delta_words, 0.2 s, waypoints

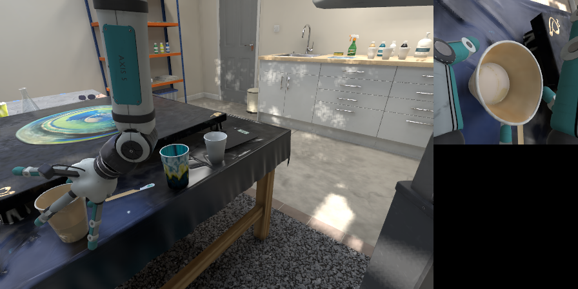R -360 339 418, -78 62 2, 14 14 98, 111, tips 0 -65 147, 110 -36 131, 37 51 147, -37 51 147, -111 -36 131. Camera 433, -1 43 90, 100 3 0

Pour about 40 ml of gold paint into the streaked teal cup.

R near 1 tipaway 0 close 8t500504500i502499498m498496500r502496500l498499498
